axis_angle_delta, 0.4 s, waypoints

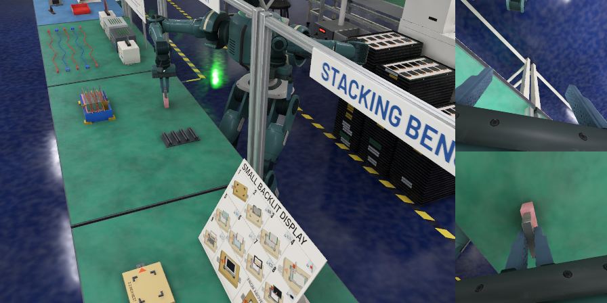R 321 -324 83, 0 -1 -100, 71 -71 1, 11. L 337 269 230, -1 0 -100, 0 100 0, 110. Base. Camera 1717 950 960, -70 -46 -55, -55 84 0

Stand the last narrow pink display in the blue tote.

right position: 2.1 -1.5 8.6; rotation: 0.00 -0.02 -1.00 14.8; gripper: 0.8
left position: 0.0 0.0 0.0
base: 0.0 0.0 0.0
